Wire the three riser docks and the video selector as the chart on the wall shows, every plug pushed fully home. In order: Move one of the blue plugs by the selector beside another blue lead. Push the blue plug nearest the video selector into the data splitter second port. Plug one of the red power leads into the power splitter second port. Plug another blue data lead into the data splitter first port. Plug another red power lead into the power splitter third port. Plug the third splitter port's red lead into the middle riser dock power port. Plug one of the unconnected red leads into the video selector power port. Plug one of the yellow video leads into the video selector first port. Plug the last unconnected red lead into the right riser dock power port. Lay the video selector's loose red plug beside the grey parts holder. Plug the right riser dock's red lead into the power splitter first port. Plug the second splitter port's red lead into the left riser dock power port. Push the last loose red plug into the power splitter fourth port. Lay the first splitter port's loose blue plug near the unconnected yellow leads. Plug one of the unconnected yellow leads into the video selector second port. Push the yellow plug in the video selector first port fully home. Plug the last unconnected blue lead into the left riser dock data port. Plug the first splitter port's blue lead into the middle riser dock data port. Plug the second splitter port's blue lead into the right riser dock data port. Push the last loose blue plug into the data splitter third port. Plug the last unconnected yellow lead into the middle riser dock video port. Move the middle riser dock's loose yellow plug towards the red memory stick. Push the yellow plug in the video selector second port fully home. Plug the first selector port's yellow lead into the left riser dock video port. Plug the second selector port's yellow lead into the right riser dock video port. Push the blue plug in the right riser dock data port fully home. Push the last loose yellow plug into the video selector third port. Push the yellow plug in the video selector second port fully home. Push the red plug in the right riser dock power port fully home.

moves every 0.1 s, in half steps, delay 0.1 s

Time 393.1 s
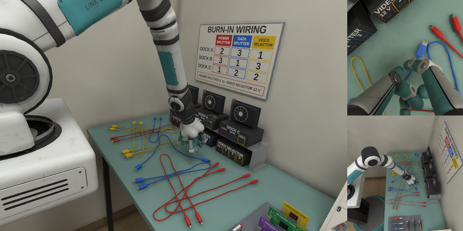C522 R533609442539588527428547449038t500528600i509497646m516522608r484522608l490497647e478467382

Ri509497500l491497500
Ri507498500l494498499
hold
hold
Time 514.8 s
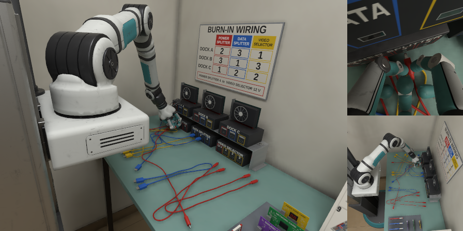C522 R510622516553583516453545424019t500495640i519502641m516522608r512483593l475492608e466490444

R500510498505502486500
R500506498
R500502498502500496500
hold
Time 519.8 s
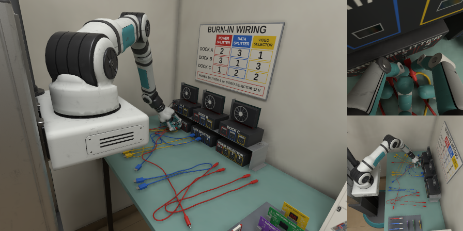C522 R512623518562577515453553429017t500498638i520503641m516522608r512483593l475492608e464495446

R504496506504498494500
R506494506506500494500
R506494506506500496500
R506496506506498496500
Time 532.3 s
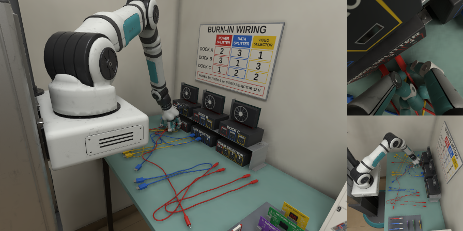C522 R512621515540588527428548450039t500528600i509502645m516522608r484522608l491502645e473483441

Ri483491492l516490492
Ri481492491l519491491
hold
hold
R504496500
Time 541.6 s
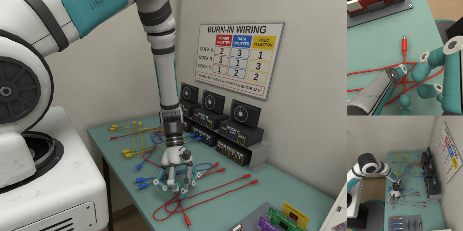C522 R512614371516582445425546547023t500495647i522493610m516522608r484522608l474492608e482469371

Rt500482503i492502502
Rt500482502i492502502
Rt500482501i494502502
Rt500487499i497501504
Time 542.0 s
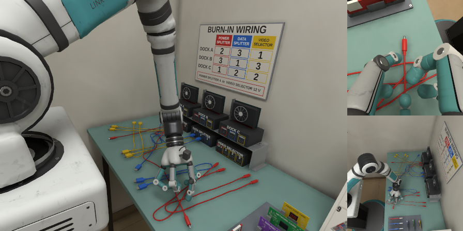C522 R512614371516582445425546547040t500471652i512496613m516522608r484522608l474492608e482469371

Rt500494498i499500505
Rt500501497i500500506
Rt500506496i501500506
Rt500508496i502500506
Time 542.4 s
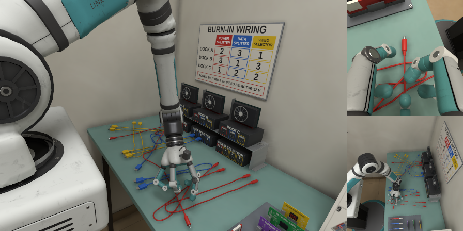C522 R512614371516582445425546547044t500464650i511496620m516522608r484522608l474492608e482469371

Rt500507496i502499506
Ri502499506
Rt500501499i503499506r505493503
Ri503499506
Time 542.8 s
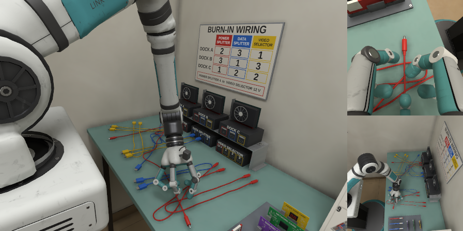C522 R512614371516582445425546547038t500472645i514495628m516522608r485522608l474492608e482469371

Rt500499501i503499506r505493502
Rt500499501i504499506r505493502
Ri504499506r505493502
Ri504499505r505493501
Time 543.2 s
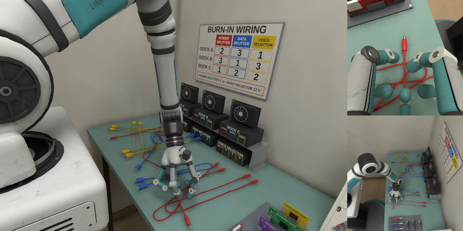C522 R512614371516582445425546547032t500471646i518494635m516522608r491513612l474492608e482469371

Ri505499505r505493501
Ri505498505r505493500
Ri505498505r505493500
Ri505498505r505493500
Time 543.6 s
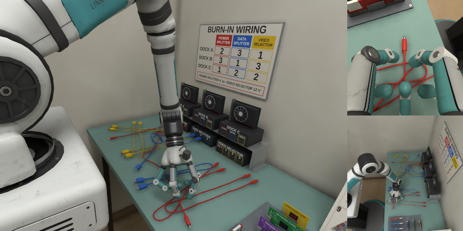C522 R512614371516582445425546547025t500471646i524492642m516522608r497504614l474492608e482469371

Ri504499504r505492497
Rr505492495
Rr505492493
Rr506493492
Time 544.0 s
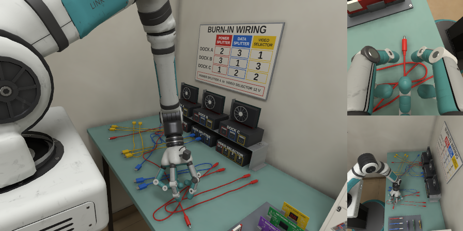C522 R512614371516582445425546547026t500471646i529491647m516522608r503495611l474492608e482469371

Rr505493491
Rr505494490
Rr505494490
Rr504495491
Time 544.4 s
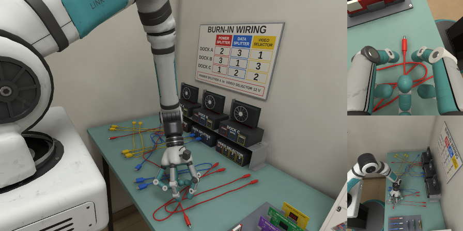C522 R512614371516582445425546547033t500471646i529491647m516522608r509487600l474492608e482469371

hold
hold
hold
hold
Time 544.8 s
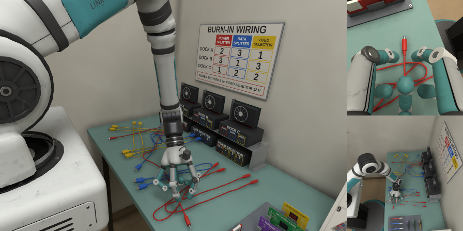C522 R512614371516582445425546547036t500471646i529491647m516522608r513483593l474492608e482469371

hold
R505516482t500501499
R509532467
R513536463
R511534465
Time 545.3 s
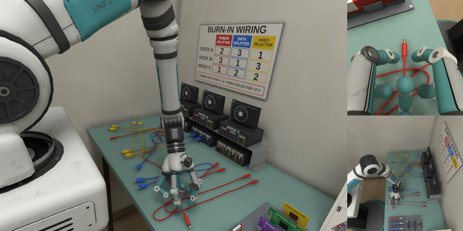C522 R514620366516582445425546547035t500472645i529491647m516522608r513483593l474492608e485472371

R506532477
R501528490500498500500
R500518498
R500510500
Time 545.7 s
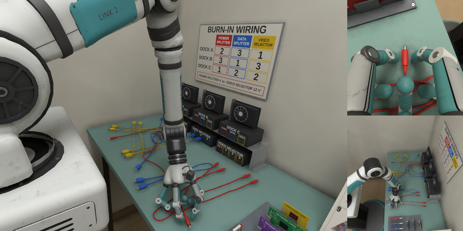C522 R514626363517582445424546546035t500472645i529491647m516522608r513483593l474492608e488477372

R500504498
hold
hold
hold
Rt500507505i493502501
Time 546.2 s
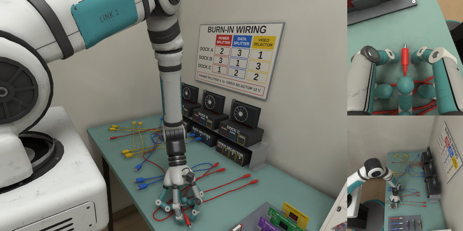C522 R515627363517582445424546546035t500472645i529491647m516522608r513483593l474492608e488478373

Rt500516498i485505494
Rt500520494i484505493
Rt500528485i485505492
Rt500525485i485504491
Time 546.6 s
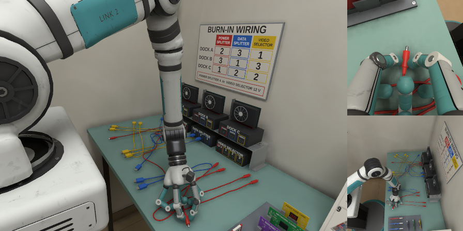C522 R515626363517582445425547546028t500483646i516498642m516522608r513483593l474492608e488478373

Ri484500490
Rt500517488i485495492
Rt500515490i488491495
hold
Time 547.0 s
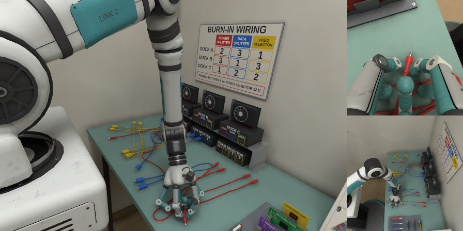C522 R515626363517581445425547546024t500488644i514504640m516522608r513483593l474492608e488478373

hold
hold
R498496500i489490496
R498484500
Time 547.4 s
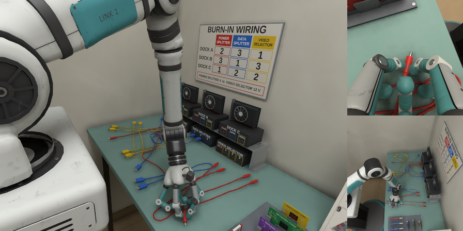C522 R515626363517582445425547546023t500489643i514504640m516522608r513483593l474492608e488477372

R498464498
R500454498
R500468496
hold
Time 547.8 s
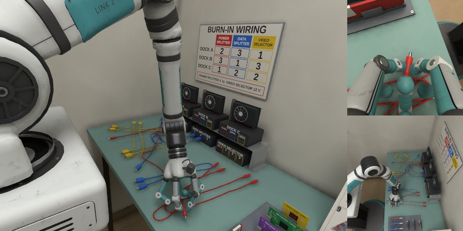C522 R514619363517582445424546546023t500490643i514505640m516522608r513483593l474492608e486471370

hold
hold
R500484500500488500500
R502472506500472502500
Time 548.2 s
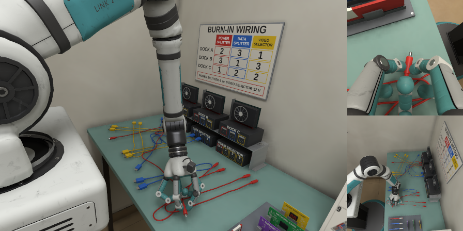C522 R515617363519582446423546543023t500490643i514505640m516522608r513483593l474492608e485470369

R518472521500460504500
R533478536498450506500
R544484545497446508500
R546490549495446508500
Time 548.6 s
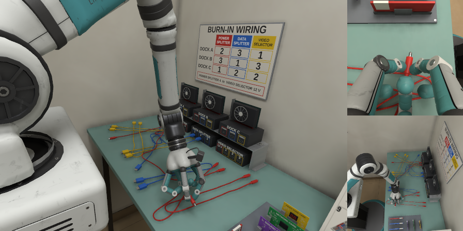C522 R522613371532583454410542513023t500490643i514505640m516522608r513483593l474492608e482466368

R546492552494446506500
R541492557496444504500
R535494559496444502500
R531494564498444500500
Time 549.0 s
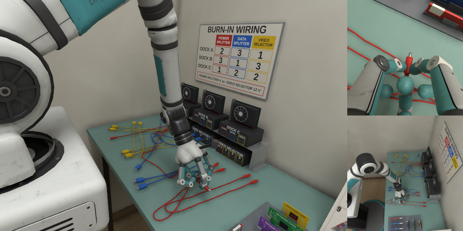C522 R531611384546583467412538473023t500490643i514505640m516522608r513483593l474492608e482466369

R529496564500444500500
R527496566500446500500
R524498570500446500500
R520498575500444500500
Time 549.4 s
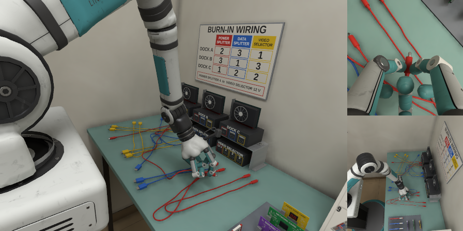C522 R538611400555583487430537439023t500491643i515505640m516522608r513483593l474492608e482467370

R515500583498444500500
R509500590496446500500
R500502596494450498500
R492504603492454497500
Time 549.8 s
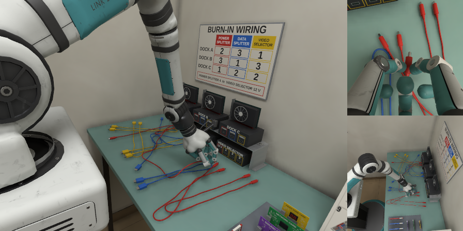C522 R540612421556583507460534415023t500491643i515505640m516522608r513483593l474492608e481471372

R494512605492456497500
R506518600492458497500
R528530580496464498500
R547536558498470498500
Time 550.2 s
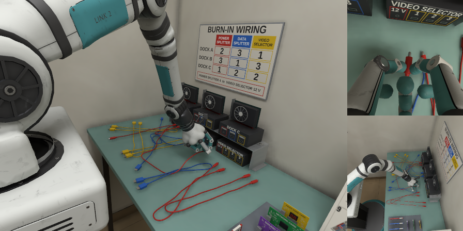C522 R542617443554582518489528405023t500491643i515505640m516522608r513483593l474492608e482482378

R547530536500478500500
R534520521502486500500
R519508509
R506500500502498500500
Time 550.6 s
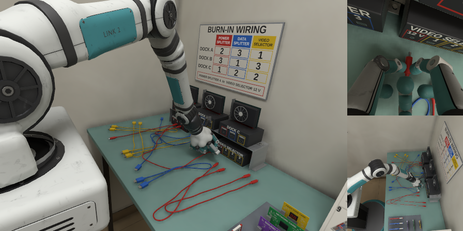C522 R550622449552582524501527404023t500491643i515505640m516522608r513483593l474492608e486490379

hold
hold
hold
R511502507506506496500
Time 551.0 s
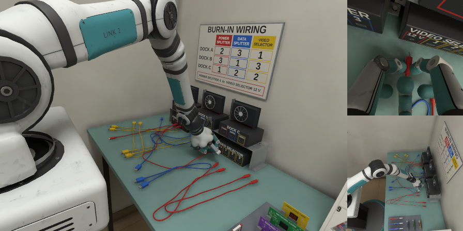C522 R550622449551582524501528404023t500491643i515505640m516522608r513483593l474492608e486490379

R521504516509510493500
R519502515506508494500
R513498507
R506496504
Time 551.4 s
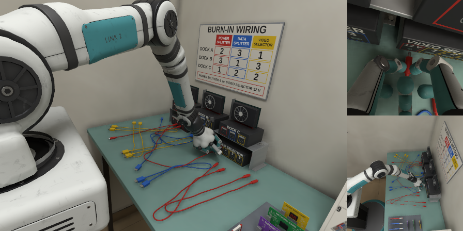C522 R554623452556579525497531405023t500491643i515505640m516522608r513483593l474492608e487494380

R506496502
R506498500
R504498500
R504498502
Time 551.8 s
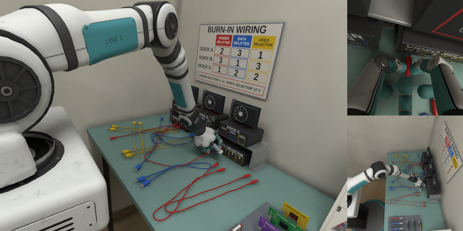C522 R555623453556579525497531405022t500491642i515505640m516522608r513483593l474492608e487495380

R504498502502498498500
hold
R504498500
hold
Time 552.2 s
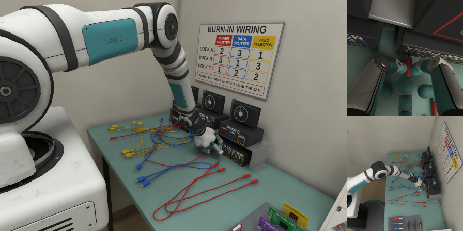C522 R555623453556579525498532405021t500492642i515506639m516522608r513483593l474492608e487495380

hold
R502498502502500498500
R502500504504500496500
R504500504504498496500
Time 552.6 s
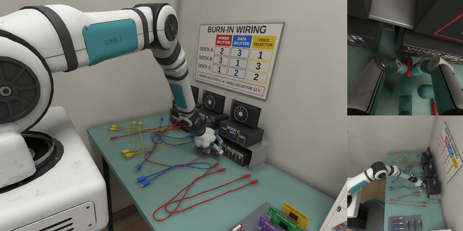C522 R555623454558577526499533406021t500493641i515507639m516522608r513483593l474492608e487496380

R506500504504498496500
R506500504504498496500
R506498504506498496500
R508498503506498494500
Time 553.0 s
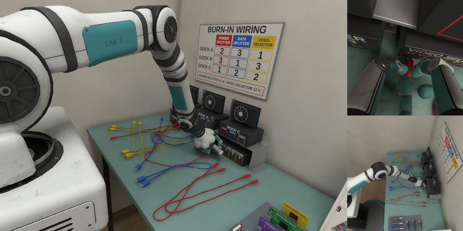C522 R556624455560575529501536407021t500494641i514508638m516522608r513483593l474492608e487497381

hold
R504498498
R502496494502500498500
hold
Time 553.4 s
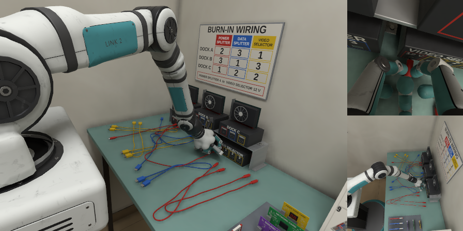C522 R556624454561573530502537407021t500494641i514508638m516522608r513483593l474492608e487497381

hold
hold
R502496498t500477511i507498500
Rt500481506i506493500
Rt500485502i505491500
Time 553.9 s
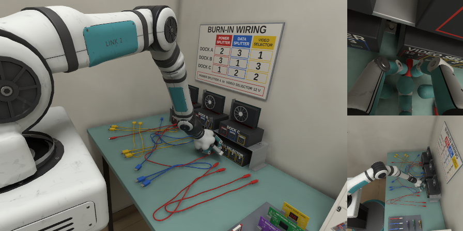C522 R556623454561573531502537407027t500484646i515506638m516522608r513483593l474492608e487497381

Rt500487500i506492501
Rt500498500i511492505
Rt500504500i514493506
Rt500512496i515493506
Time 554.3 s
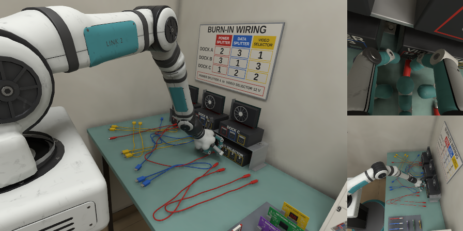C522 R556624454561573531502537407035t500472647i523497640m516522608r513483593l474492608e487497381

Rt500505499i515491506
Rt500499501i515490505
Ri515489505
Rt500497501i515489504
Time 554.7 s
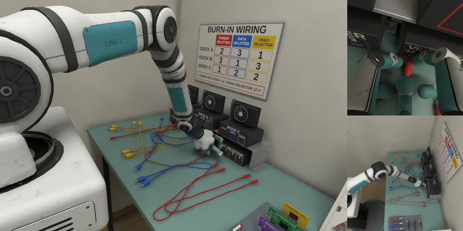C522 R555624454562573530502537407031t500478646i528495643m516522608r513483593l474492608e487497381

Ri514488504
R504492500
R498482494500504504500
R489470491503512510500i513490503
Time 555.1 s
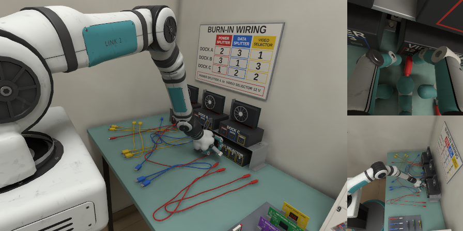C522 R555623453561573530500538407032t500476646i531491645m516522608r513483593l474492608e486496381

R487468489510524521500i512494501
R487472487514536529500i511500499
R489474487517542533500i503506498
R491476489519542533500t500503500i495505499
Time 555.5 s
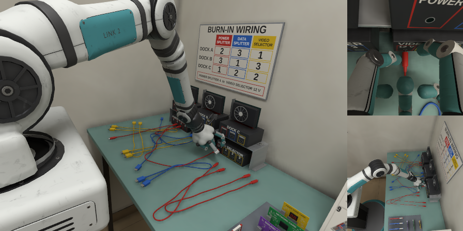C522 R552618451553581523470544415032t500476646i543488645m516522608r513483593l474492608e486488379

R493478491522540530500t500504499i491502501
R493480491524540526500t500504499i492500501
R493480489524536522500i495499501
R495482490524530520500
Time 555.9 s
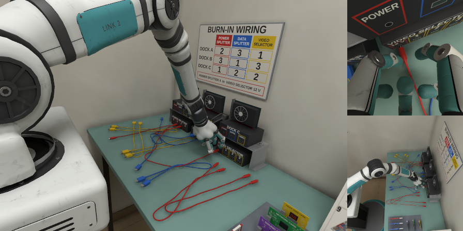C522 R550614450543587524439548437029t500480646i535490646m516522608r513483593l474492608e487483376

R497488490517522515500t500501500
R497492492511516509500i499500500
R498494496506508504500
hold
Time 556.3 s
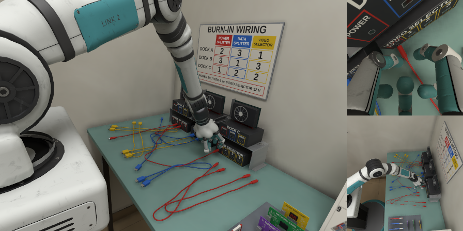C522 R550612449540587528428549450029t500481646i533489646m516522608r513483593l474492608e488481374

hold
Rt500507501i495502491r494509508
Rt500514503i492502466r480527515
Rt500515501i493502465r473536514
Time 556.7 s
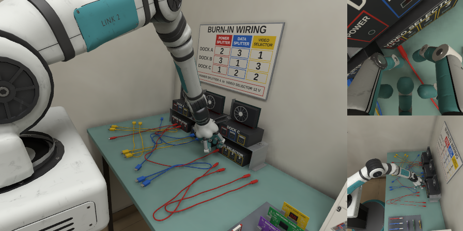C522 R550612449540587528428549450017t500488648i526492633m516522608r506492600l474492608e488481374

Rt500511499i500500475r480527509
Rt500507498i503499491r488516503
hold
Rr497504500
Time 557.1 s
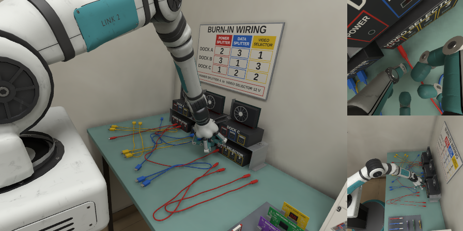C522 R550612449540587528428549450019t500500647i526492609m516522608r485520608l474492608e488481374

hold
hold
Rt500505494i494502502l507502502
Rt500517485
Rt500518483i493502502l507502502
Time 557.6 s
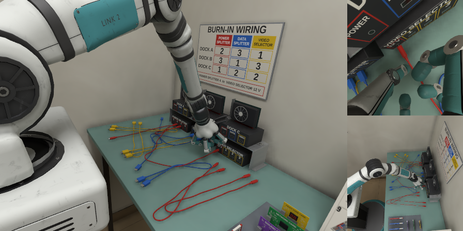C522 R550612449540587528428549450023t500504643i524492610m516522608r484522608l477493610e488481374

Rt500515481i493502502l507502502
Rt500510483i493502502l507502502
Rt500507484i493502501l507502501
Rt500505484i493502501l507502501
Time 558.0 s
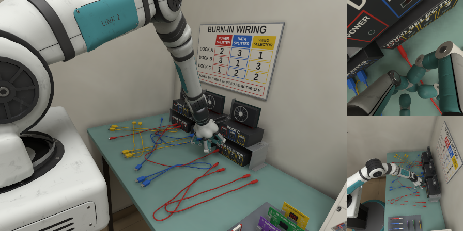C522 R550612449540587528428549450036t500524619i516495613m516522608r484522608l485495613e488481374

Rt500503483i493502501l507502501
Ri493502501l507502501
Ri493502501l507502500
Rt500500499i493502500l507502500
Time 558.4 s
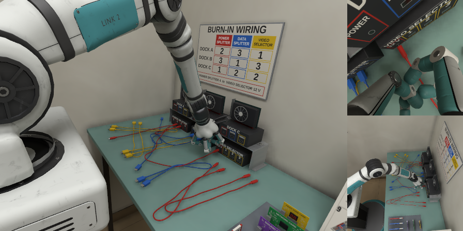C522 R550612449540587528428549450039t500528600i509497616m516522608r484522608l491497616e488481374

Ri493502500l507502500
Ri493502500l507502500
Ri493502500l507501501
Ri494501501l506500501
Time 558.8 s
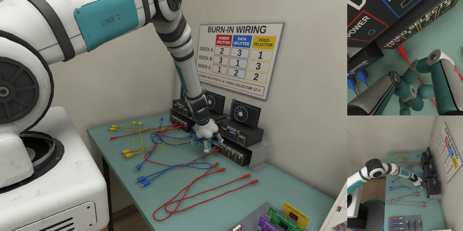C522 R550612449540587528428549450039t500528600i507499623m516522608r484522608l493500624e488481374

Ri495501502l505500502
Ri496500502l503499503
Ri497500503l502499503
Ri498500503l501499503
Ri499500504l501499504
Ri501499504l500499504
Ri501499504l499499504
Ri502499504l498499504
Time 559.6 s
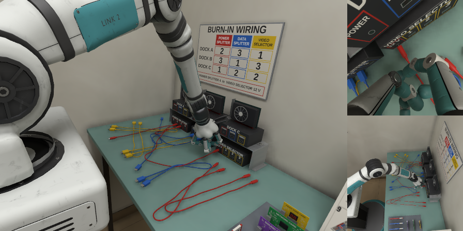C522 R550612449540587528428549450039t500528600i507498634m516522608r484522608l492498635e488481374

Ri502499504l498499504
Ri503499504l497499504
Ri497501502l501500503
Ri503499504l497499504
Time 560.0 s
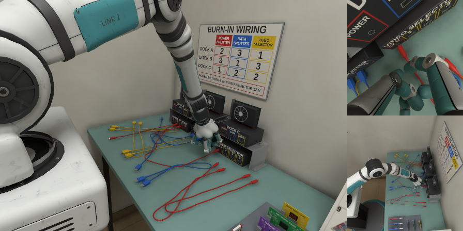C522 R550612449540587528428549450039t500528600i510497639m516522608r484522608l489497640e488481374

Ri505499505l496498504
Ri507498505l494498505
Ri506498505l495498504
hold
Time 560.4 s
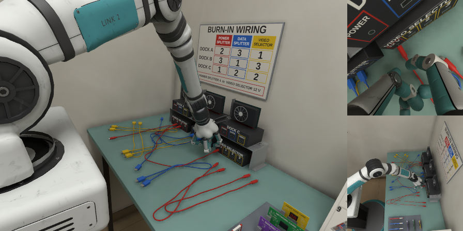C522 R550612449540587528428549450039t500528600i515495645m516522608r484522608l484495646e488481374

hold
hold
hold
hold
R508524501
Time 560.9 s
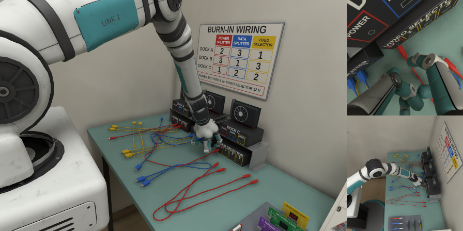C522 R550612449540587528428549450039t500528600i517494647m516522608r484522608l483494646e488481374

R514548503
R510546503
R506526502502500502500
R502514500
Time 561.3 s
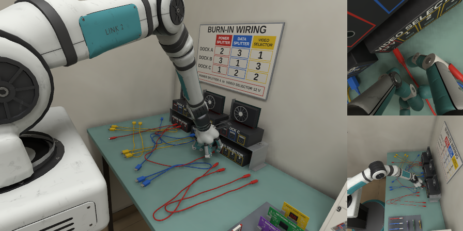C522 R552621450540588527428548450039t500528600i517494647m516522608r484522608l483494646e491489376

R502510498
hold
hold
hold
